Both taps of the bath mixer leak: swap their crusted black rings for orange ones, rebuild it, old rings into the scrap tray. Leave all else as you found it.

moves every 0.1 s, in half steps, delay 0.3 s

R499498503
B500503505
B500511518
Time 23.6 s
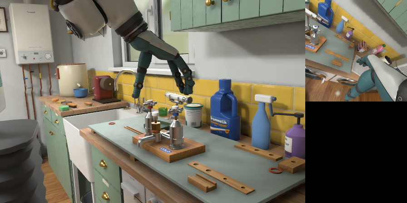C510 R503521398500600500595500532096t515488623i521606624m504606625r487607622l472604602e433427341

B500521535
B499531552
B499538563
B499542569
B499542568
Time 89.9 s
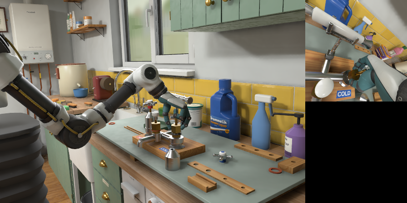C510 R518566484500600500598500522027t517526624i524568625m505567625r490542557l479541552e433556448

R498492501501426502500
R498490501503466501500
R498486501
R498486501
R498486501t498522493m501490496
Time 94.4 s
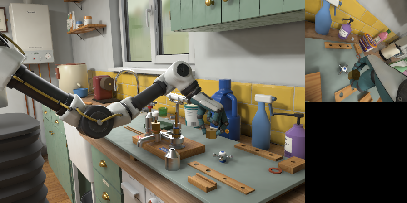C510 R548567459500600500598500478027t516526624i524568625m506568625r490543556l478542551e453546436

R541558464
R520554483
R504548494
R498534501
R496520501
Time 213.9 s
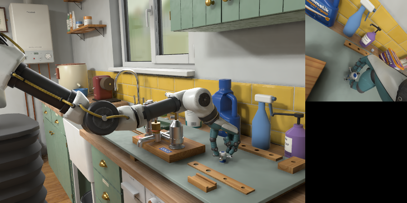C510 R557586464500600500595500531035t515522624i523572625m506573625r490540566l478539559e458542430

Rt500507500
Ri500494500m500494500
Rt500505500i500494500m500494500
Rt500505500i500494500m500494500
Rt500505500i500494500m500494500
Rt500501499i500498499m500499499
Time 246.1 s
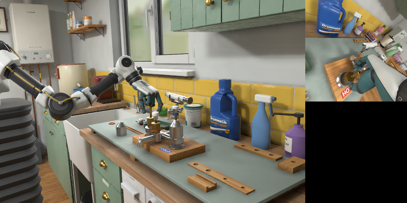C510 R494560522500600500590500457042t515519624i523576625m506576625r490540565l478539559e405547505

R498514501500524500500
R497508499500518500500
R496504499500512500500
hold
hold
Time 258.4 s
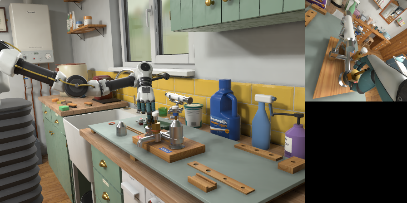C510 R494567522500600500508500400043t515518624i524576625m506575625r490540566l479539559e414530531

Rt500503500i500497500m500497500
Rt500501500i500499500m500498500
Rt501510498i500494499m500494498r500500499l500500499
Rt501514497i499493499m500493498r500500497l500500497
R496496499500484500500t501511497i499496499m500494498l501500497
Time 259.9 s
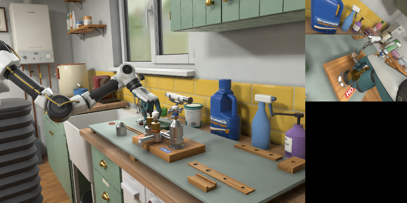C510 R494567522500600499592500462029t516525624i524568625m506569625r490541558l479540553e403549506

R497496499503392501500
R498496501503400501500t500520494i498490497m500489496r499502499
R498496501503404501500
R498496501503422501500
R498496501502454499500
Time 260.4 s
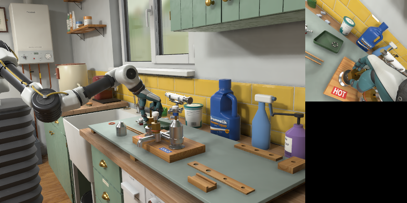C510 R494567522500600499584500555028t516526624i524569625m505570625r490542556l478542551e402540479

R496496501500482500500
hold
hold
R497496499500504500500t500517495i500492498m500491497
Rt500506498i500497499m500497499
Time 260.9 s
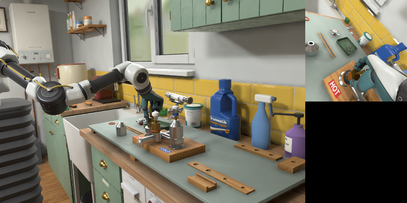C510 R494567522500600500552500585029t515525624i523568625m505570625r490543556l478542551e408534480

R497496499500506500500t500499500i500501500m500501500
R497494499500512500500t500497500i499503500m500503500
R497494499500540500500t500496500i499505500m500505500
R496496501499570498500t500496500
R494498502499592498500t500496500m500502500r500499502l500499501
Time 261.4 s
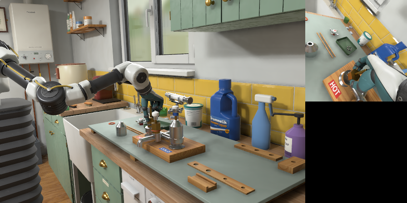C510 R494567522500600500555500584032t515524624i523569625m505571625r490543556l478542551e408534480

R495496504500602500500i501501500r501496503l500500503
R497496503500606500500i501501500m501500500r500499505l501498504
R499498503500616500500r500499503l501497504
R499498503500622500500r500500503l501498503
R499496503500626500500l501499503
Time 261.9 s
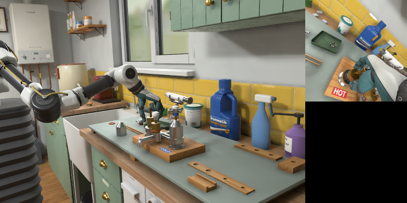C510 R494567522500600500594500535041t515519624i523574625m506575625r490541558l478541553e402540479

R497496503498626501500r500500502
R497496503499626503500r500500502
R497498503499622503500r500500502l500500502
R497496503498606501500r500500502
R494496502496592501500r500500502
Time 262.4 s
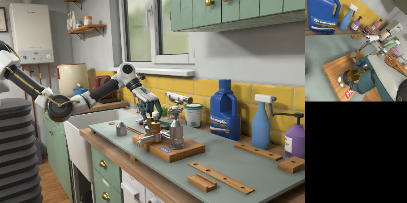C510 R494567522501600501580500440042t515518624i524575625m506575625r490540563l479539558e403549507

R494496500498578501500r500500502
R496496499501552502500
hold
R496496501500504500500
hold
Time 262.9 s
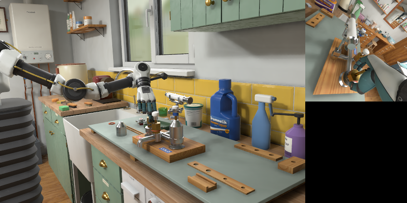C510 R495567522500600500513500401042t515518624i524575625m506575625r490540566l479539559e412534529

hold
Rt500510500i500491500m500490500
Rt501505500i500498500m500498500
Rt500503500i500498500m500497500
Rt500497500i500496500
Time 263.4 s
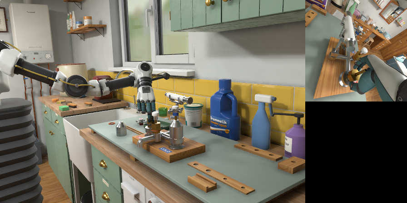C510 R494567522500600500508500400041t515519624i524574625m506575625r490540566l479539559e414530531

Ri500496500m500500501
Ri500496500
Rt501506499i500499499m500498499
Rt501512498i499497499m500494498r500500497l500501498
Rl501500497
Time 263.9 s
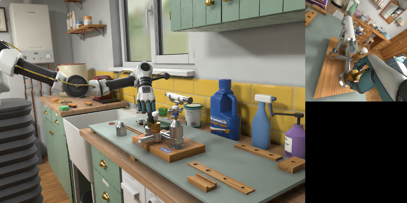C510 R495567522500600500508500400035t515520624i524568625m506571626r490540566l479539559e414530531

R496494499t501510498i499495499r500500497l501501497
R496494499500484500500t501512498i499494499m499495498r500500497l501501497
R495494497500454500500t501514497i499493498m499494498r500500497
R495496497500428500500r500500497l500500498
R495496497500408500500t500515497i500492498m500493498r500500497l500500498
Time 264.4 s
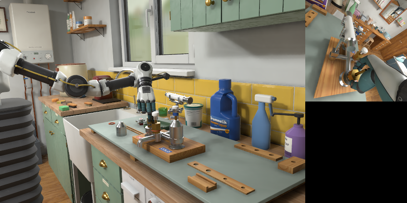C510 R495567522500600500509500400031t515523624i523568625m507569625r490540563l479539556e414530531

R497496499500392500500t499518496i499491498m500493498l500500498
R497496499500380500500t500520495i499490498m500492497r500501497l500501498
R497496499499374498500t500522494i499489497m500491497
R497496497499372498500l500501499
R497496499500370500500r499501499l500501499
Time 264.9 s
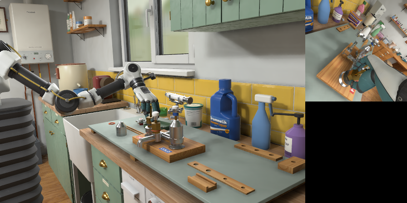C510 R494567522500600500569500428030t516523624i523567625m506568625r490540559l479540553e406545518

R497496499500374500500
R497496499502384499500
R497496499502392499500
R497496499503398501500
R499496498503402501500
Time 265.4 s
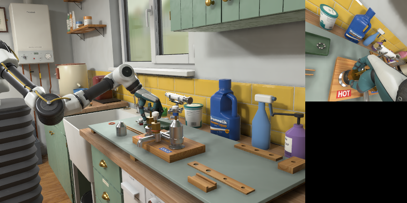C510 R494567522500600499598500522029t516523624i524567625m506568625r490542556l478542551e401546487

R499496498503420501500
R498496501502454499500
R498496501
hold
hold
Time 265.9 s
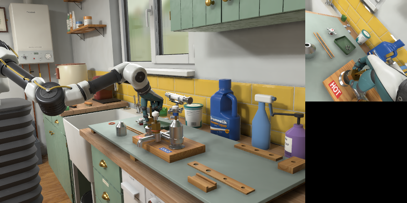C510 R494567522500600500555500583029t515523624i524567625m506568625r490542556l478542551e407535480

R498496501500502500500t499512498i499494499m500495499
R498496501500504500500t500501500i500499500m500499500
R498494501500506500500t500498500i500502500m500502500
R497496499500512500500t500497500i500504500m500504500
R497496499500538500500t500496500i500505500m500505500
R496496499500570500500
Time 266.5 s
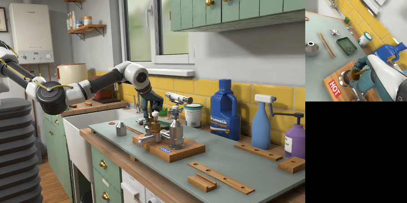C510 R494567522500600500554500584030t515522624i525567625m506568625r490542556l478542551e408534480

R494496502500592500500t500499500
R495496504500600500500
R497496503500608500500
R499498503500616500500i500501500m500501500r500499504l500499501
R499498503500620500500i499502500l501498505
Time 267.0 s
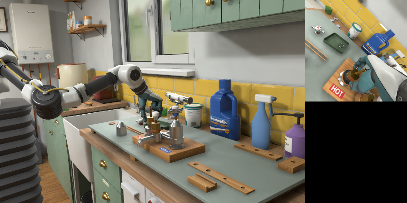C510 R494566522500600500582500558040t515518624i525573625m506574625r490542556l478542551e403538477

R499498503498624501500r501497504l500499504
R497498503498626501500r500499505l500499503
R497498503498626501500r500500504l500500502
R497496503498622501500m500501500r500501503
R496496501499610503500r500500502l500500502
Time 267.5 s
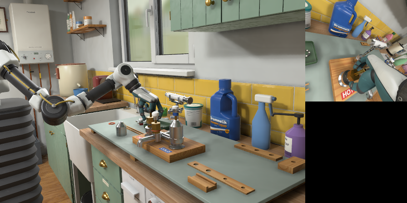C510 R494566522500600501595500468041t515518624i524575625m506575625r490540560l479540555e402549500

R494496502499592503500r500500502
R494496500499578503500l500500502
R496494499498550501500
R496494501l501500501
R496496501500504500500
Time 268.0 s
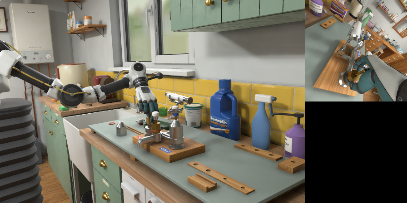C510 R495567522500600501530500405042t515518624i524575625m506576625r490540565l478540558e410538526

Rl501499501
hold
Rt500505500i500490500m500490500
hold
Rt500505500i500495500m500495500
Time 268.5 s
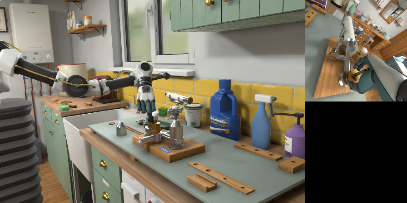C510 R494566522500600500508500400042t515518624i524575625m506576625r490540566l479539560e414530531

Rt500504500i500501500
Rt500507499i499495499m500496499r500500499l500500499
Rt501515496i499490498m500491497r500500497l500500497
Rt502521493i498486496m500487495
Rt502520494r500500497l501500497
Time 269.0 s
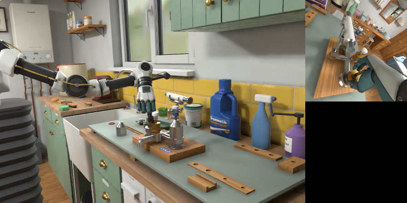C510 R494566522500600500508500400032t515523625i524570626m506569626r490540566l479539560e414530531

R496496501500484500500t502522494i498486496m500488496r500500497l501501497
R494496502500454500500r500500497
R494496502500428500500r500500497l500500498
R496496499500408500500r500500497l500500498
R496496499500392500500
R496496499500378500500
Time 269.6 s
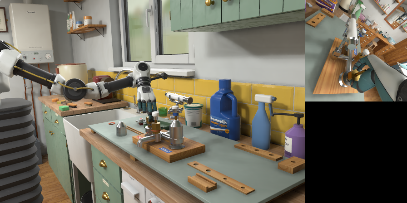C510 R494567522500600500526500403028t516524624i524568625m507567625r490540561l479540555e412534529

R496496499500376500500t500522494r500501498l500501498
R496496499502374499500
R496496499502374499500
R494496500502376499500r499501499l500501499
R496496499500386500500
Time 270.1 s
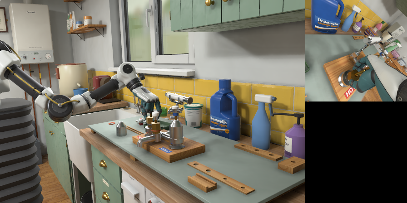C510 R495566522500600499592500462028t517524624i524568625m507567625r490540558l479540552e403549507

R496496499500392500500
R496496499503398501500t500521494r500502500
R497498497503402501500
R497498497503420501500
R497496497502454499500
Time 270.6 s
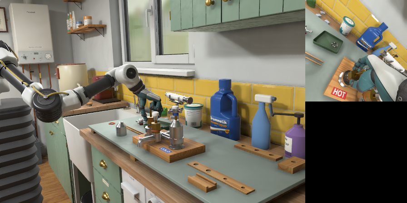C510 R494566523500600499584500554028t516525624i524568625m507567625r490541556l478542551e403540480

hold
hold
hold
R497496497499504503500t500512497i499492498m499493497
Rt500501500i500499500m500499500
